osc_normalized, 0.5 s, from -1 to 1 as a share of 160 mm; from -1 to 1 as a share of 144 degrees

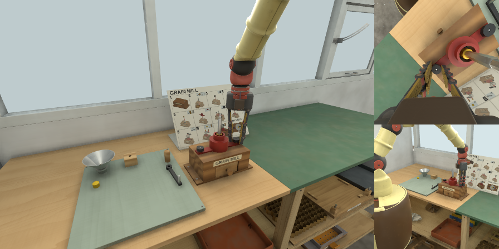R 558 -404 109, -1 0 -100, 84 54 -1, 27. Base. Camera 231 163 428, 68 -63 -38, -69 -73 -2

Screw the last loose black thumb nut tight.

[-0.001, 0.001, -0.002, -0.003, 0.000, -0.277, 0.71, 0.000, 0.000, 0.000]
